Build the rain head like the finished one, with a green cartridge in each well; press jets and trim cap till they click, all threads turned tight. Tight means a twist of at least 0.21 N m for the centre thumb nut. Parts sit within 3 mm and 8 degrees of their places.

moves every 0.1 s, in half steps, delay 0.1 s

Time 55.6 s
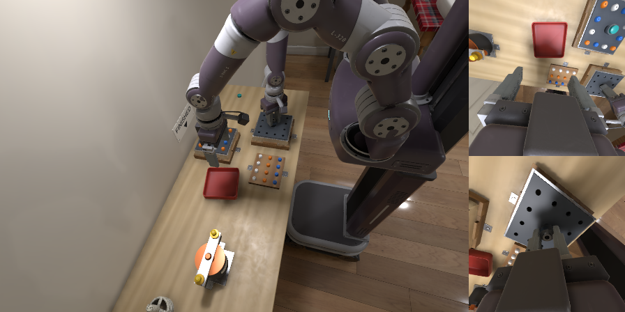C553 R520682423500600500597500525026e532556426 L472642359501600500527500596094e520536351

R500498500500614500500
R500498500500610500500
R500500500500608500500
R500500500500612500512
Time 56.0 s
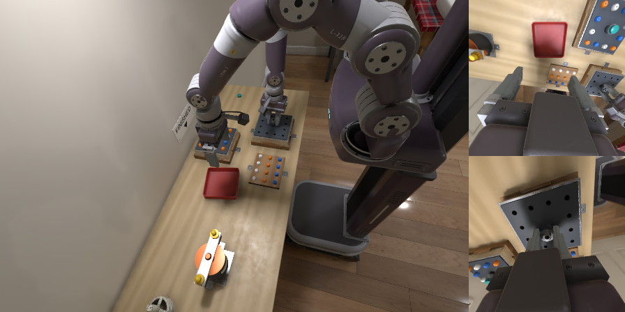C553 R520682423500600500583500445026e530555425 L472642359501600500527500596094e520536351

R500500500500580500500
R502500500500532500500
hold
R502498502500496500500
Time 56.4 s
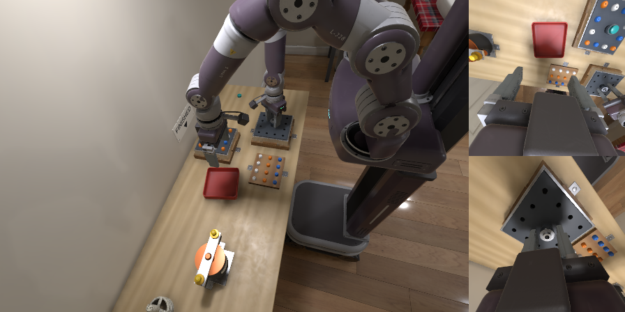C553 R520682423500600500558500419038e529555425 L472642359501600500527500596094e520536351

R502498502500458500500
R502498502500412500500
R502498500500388500500
R502498500500384500500
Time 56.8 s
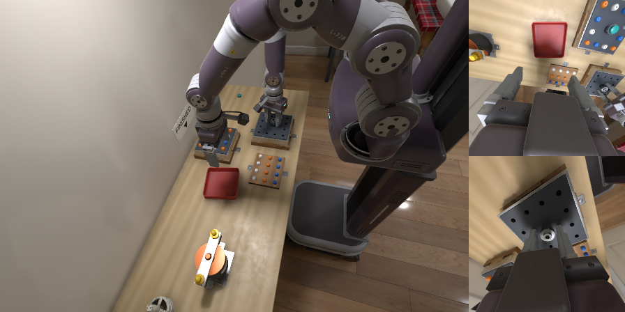C553 R520682423500600500592500460038e529555425 L472642359501600500527500596094e520536351

R502500500500382500500
R502500502500382502500
R502498502500382502500
R502498502500384500500
